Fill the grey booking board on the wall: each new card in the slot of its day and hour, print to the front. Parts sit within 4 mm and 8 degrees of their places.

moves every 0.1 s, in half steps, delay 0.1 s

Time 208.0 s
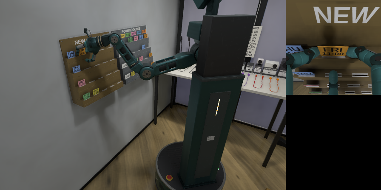C528 R413571511432558546572541556056t500462653i531518652m470517652e509595497

R500470500
R500460500
R502452499
R509450498
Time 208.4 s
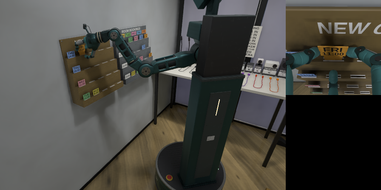C528 R413564511432558546572541556054t500463652i531518652m471517651e507590497

R520458502
R532474511
R549492533
R563506554
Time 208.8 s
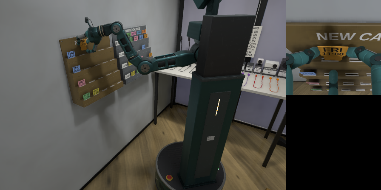C528 R418557512432557546572541556054t500462652i531518652m471516651e506586497

R572512575
R577514587
R576514595
R574516597
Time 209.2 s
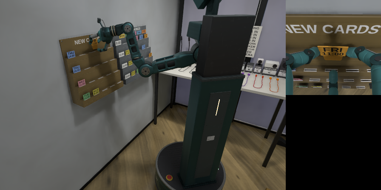C528 R433559528432557546572541556054t500462652i531518652m471516651e508594507

R572516596
R570514595
R570514595
R572514596
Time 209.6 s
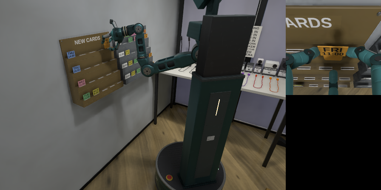C528 R447562547432557546572541556054t500462652i531518652m471516651e514600524

R572516596
R570514595
R571514593
R573514594
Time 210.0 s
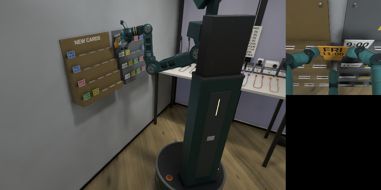C528 R461565567432557546572541556054t500462652i531518652m471516651e523604541

R571514593
R570514595
R570514595
R571514593
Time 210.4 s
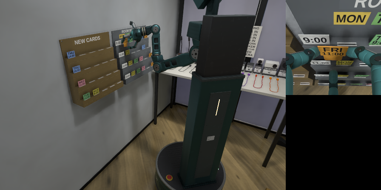C528 R476568587432557546572541556054t500462652i531518652m471516651e537606557

R571514593
R571514593
R572514596
R571514593
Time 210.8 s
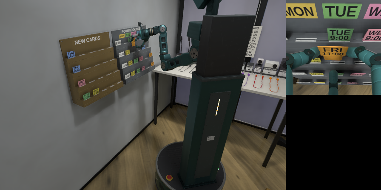C528 R490571606432558545572541556054t500462652i531518652m471516651e552607568

R571514593
R571514593
R570514595
R570514595
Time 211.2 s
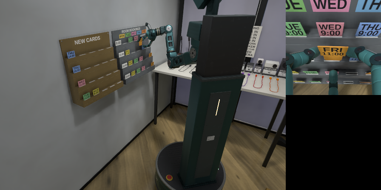C528 R505574626432558545572541556054t500462652i531518652m471516651e566605575

R564512594
R556512593
R542512585
R531514574
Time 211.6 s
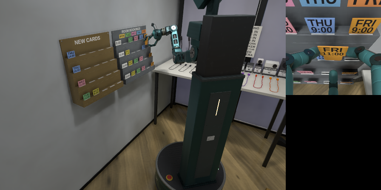C528 R517577645432558545572541556054t500462652i531518652m471516651e576597581

R517516555
R510516538
R504512522
R501506511
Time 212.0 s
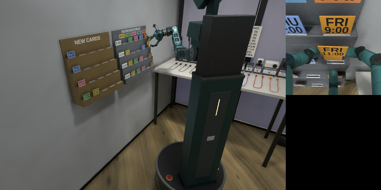C528 R521580656432558545572541556054t500462652i531518652m471516651e579589584

R499504504
hold
hold
hold
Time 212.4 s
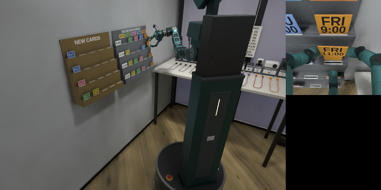C528 R521581657432558546572541556054t500462652i531518652m471516651e580588584

R500516500500498500500
R501528502
R501534502500498500500
R500526500
R501526498
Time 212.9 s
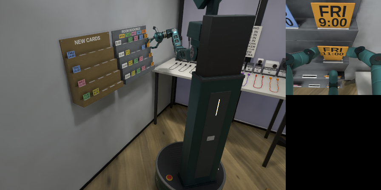C528 R521585657432557545572541557054t500462652i531518652m471516651e580590584

R500526500
R500526500
R500524500
R500514500
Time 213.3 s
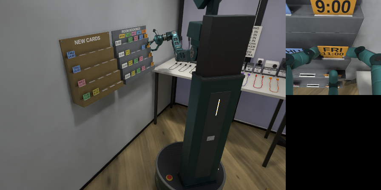C528 R521590657432557545571541557054t500462652i531518652m471516651e580594583

hold
hold
Ri498498499
R502500499t500501500i499499500
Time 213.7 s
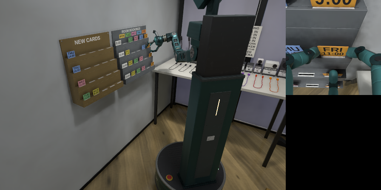C528 R521592657431557545571541557054t500462652i531518652m471516651e580595582

R510498493t500499500i501500500m499500500
R518496487t500498500i501501500m499501500
R524494476t500498500i502501500m498501500
R523492465t500495500i505503500m493504500
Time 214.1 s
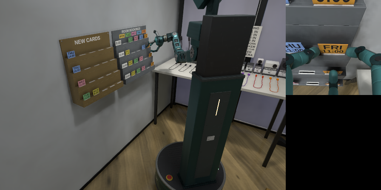C528 R523592656432558545571541557056t500462652i532518652m471517651e581597582

R507500446t500497500m493504501
R485510431
R461520418
R449524410
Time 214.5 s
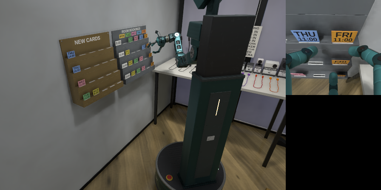C528 R524592646432557545572541557066t500458652i536521652m465520652e582606577

R443526404
R443526404499502502500
R442526406
R442526406
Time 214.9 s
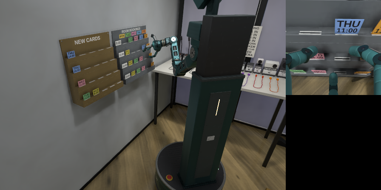C528 R514597626432557546572541556067t500458652i536521652m464521652e575621567

R444526407
R444526405
R444526405
R444526405
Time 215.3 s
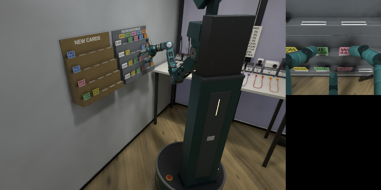C528 R502603607432557546572541556067t500458652i536521652m464521652e568631555

R442526406
R442526406
R444526407
R444526405
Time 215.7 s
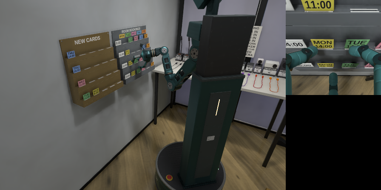C528 R490608587432557546572541556067t500458652i536521652m464521652e563638541

R444526407
R444526407
R444526407
R444526405
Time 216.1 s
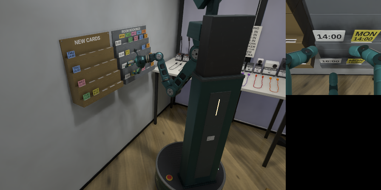C528 R479613568432557546572541556067t500458652i536521652m464521652e559643528

R444528405
R444528407
R444526407
R444524407
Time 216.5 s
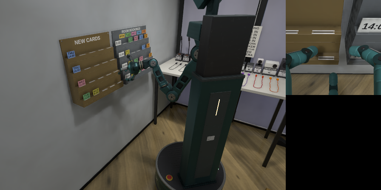C528 R468619548432557546572541556067t500458652i536521652m464521652e557645515

R444526405
R444526405
R444526405
R444526407
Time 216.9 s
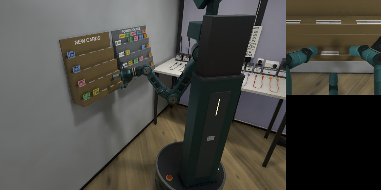C528 R456624528432557546572541556067t500458652i536521652m464521652e555645506

R444526407
R444526407
R445520415
R449516431
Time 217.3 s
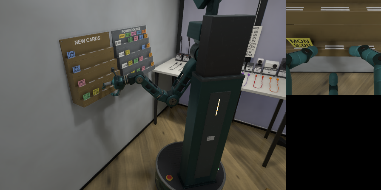C528 R445630509432557546572541556067t500458652i536521652m464521652e550643498

R453514455
R457514475
R462512495
R468508509
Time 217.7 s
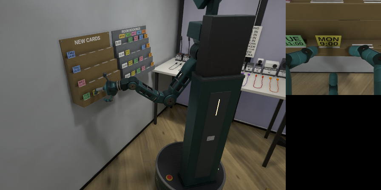C528 R435633498432557546572541556067t500458652i536521652m464521652e544639493

R477504514
R484502512
R491502508
hold
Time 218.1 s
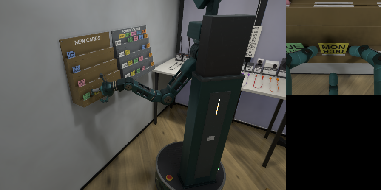C528 R429634500432557546572541556067t500458652i536521652m464521652e541637493

hold
R500500500
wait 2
Rt500505500i496498500m504498500
hold
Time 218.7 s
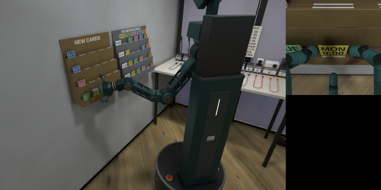C528 R429635500432557546572541556067t500458652i536521652m464521652e540637494

Rt500505500i496497500m504498500
Rt500501500i499499500m501499500
Rt500502499i497498499m503498499
hold
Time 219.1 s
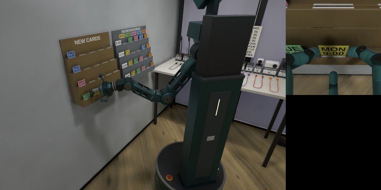C528 R429635500432557546572541556059t500463652i533519653m467519652e540637494

R500496500
R500488500t500502500
R500476500
R500464500
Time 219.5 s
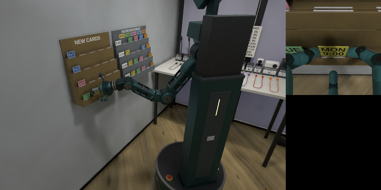C528 R429633500432557546572541556056t500463652i532519652m470517652e540636494

R500456500
R502448499
R510450501
R519456506
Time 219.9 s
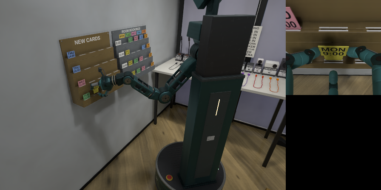C528 R429624500432557546572541556056t500463652i532519652m470517652e537634493

R531460522
R542456541
R547452560
R546446572
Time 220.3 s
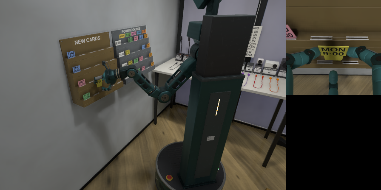C528 R436615506431557546572542556056t500463652i532519652m470517652e537634495

R542444579
R539442582
R539442582
R539442582
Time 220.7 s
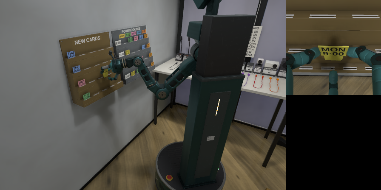C528 R444603522431557545572542556056t500463652i532519652m470517652e535633503

R536442583
R536442583
R536442583
R536442583
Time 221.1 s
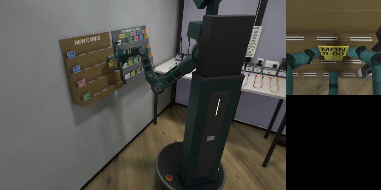C528 R452591539431557546572542556056t500463652i532519652m470517652e530628515

R536442583501502498500
R537442582
R539442582
R539442582
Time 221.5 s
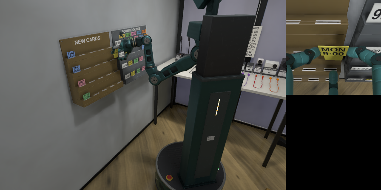C528 R459580556432557546572541556056t500463652i532519652m470517652e527619530

R536442583
R536442583
R534444585
R533444589
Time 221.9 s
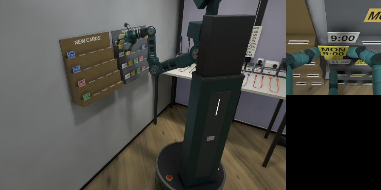C528 R467568573432557546572541556056t500463652i532519652m470517652e529608546

R527452587
R519462578
R509478563
R504492545
